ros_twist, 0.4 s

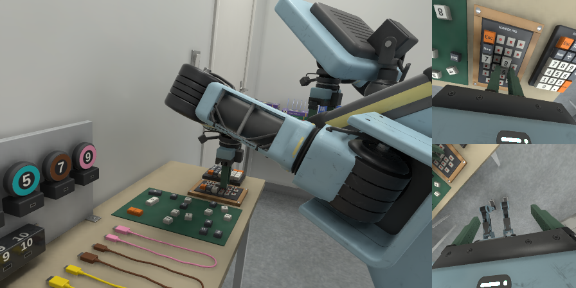R 330 -156 233, 0 0 -100, 0 -100 0, 110. L 516 36 35, 0 0 -100, 43 -90 0, 17. Base. Camera -35 717 398, 64 -72 -27, -73 -68 10

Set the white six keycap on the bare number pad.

right_twist: {linear: {x: 0.000, y: 0.000, z: 0.000}, angular: {x: 0.00, y: 0.00, z: 0.00}}
right_gripper: {position: 0.110}
left_twist: {linear: {x: 0.000, y: 0.000, z: 0.000}, angular: {x: 0.00, y: 0.00, z: 0.00}}
left_gripper: {position: 0.028}
cmd_vel: {linear: {x: 0.000, y: 0.000}, angular: {z: 0.000}}
